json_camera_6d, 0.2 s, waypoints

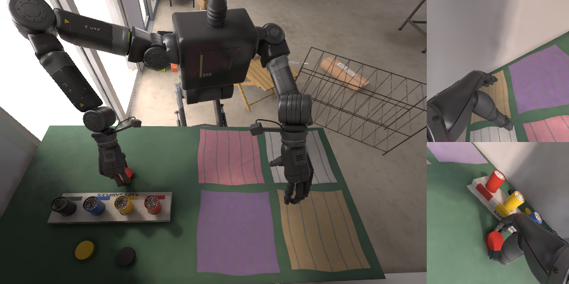R -320 118 734, -6 55 83, 25 81 -52, 41, tips 15 15 124, 25 71 125, 6 72 125, -10 40 59, -21 40 54. L 195 116 590, -6 55 84, -26 -82 52, 96, tips 15 12 123, 21 -106 124, 4 -106 125, -13 -107 122, -28 -104 102. Base. Camera 1529, 6 -55 -83
{"right": {"position": [-0.320, 0.118, 0.734], "rotation": [0.966, -0.181, 0.185, 0.252, 0.815, -0.522], "gripper": 0.041, "thumb": [0.015, 0.015, 0.124], "index": [0.025, 0.071, 0.125], "middle": [0.006, 0.072, 0.125], "ring": [-0.010, 0.040, 0.059], "little": [-0.021, 0.040, 0.054]}, "left": {"position": [0.195, 0.116, 0.590], "rotation": [-0.964, 0.185, -0.192, -0.259, -0.817, 0.515], "gripper": 0.096, "thumb": [0.015, 0.012, 0.123], "index": [0.021, -0.106, 0.124], "middle": [0.004, -0.106, 0.125], "ring": [-0.013, -0.107, 0.122], "little": [-0.028, -0.104, 0.102]}, "base": [0.000, 0.000, 0.000]}

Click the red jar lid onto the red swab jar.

{"right": {"position": [-0.318, 0.104, 0.713], "rotation": [0.963, -0.187, 0.193, 0.262, 0.815, -0.517], "gripper": 0.027, "thumb": [0.017, 0.044, 0.118], "index": [0.023, 0.057, 0.122], "middle": [0.006, 0.058, 0.121], "ring": [-0.010, 0.041, 0.057], "little": [-0.021, 0.041, 0.052]}, "left": {"position": [0.196, 0.115, 0.590], "rotation": [-0.964, 0.185, -0.189, -0.258, -0.816, 0.518], "gripper": 0.096, "thumb": [0.015, 0.012, 0.123], "index": [0.021, -0.106, 0.124], "middle": [0.004, -0.106, 0.125], "ring": [-0.013, -0.107, 0.122], "little": [-0.028, -0.104, 0.102]}, "base": [0.000, 0.000, 0.000]}
